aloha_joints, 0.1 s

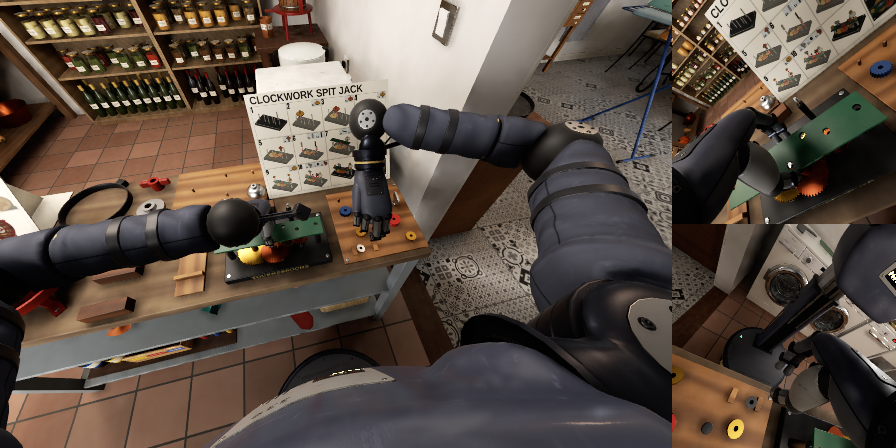R joints 81 46 -85 105 118 -103 -108, 384 -189 966, 0 0 -100, -99 17 0, 22, tips 15 28 125, 24 66 126, 6 65 125, -10 40 66, -21 39 60. L joints 75 31 -91 124 37 -90 89, 463 47 927, 2 0 -100, -100 7 -2, 46, tips 16 -16 124, 24 -77 125, 7 -77 126, -10 -43 56, -22 -42 51. Torso joints 702. Base. Camera 120 -20 1403, 55 -16 -82, -28 -96 0
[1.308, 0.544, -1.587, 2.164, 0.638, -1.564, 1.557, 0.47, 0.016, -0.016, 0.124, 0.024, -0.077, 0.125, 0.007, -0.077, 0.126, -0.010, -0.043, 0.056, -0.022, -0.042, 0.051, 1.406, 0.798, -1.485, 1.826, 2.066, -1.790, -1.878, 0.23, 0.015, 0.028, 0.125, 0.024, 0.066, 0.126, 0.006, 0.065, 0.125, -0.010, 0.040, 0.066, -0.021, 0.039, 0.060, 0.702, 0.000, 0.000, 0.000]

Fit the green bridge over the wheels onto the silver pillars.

[1.301, 0.544, -1.591, 2.161, 0.627, -1.560, 1.558, 0.32, 0.018, -0.056, 0.111, 0.021, -0.057, 0.121, 0.006, -0.056, 0.119, -0.010, -0.043, 0.056, -0.021, -0.042, 0.051, 1.406, 0.798, -1.485, 1.829, 2.066, -1.789, -1.877, 0.23, 0.015, 0.028, 0.125, 0.024, 0.066, 0.126, 0.006, 0.065, 0.125, -0.010, 0.040, 0.066, -0.021, 0.040, 0.059, 0.702, 0.000, 0.000, 0.000]
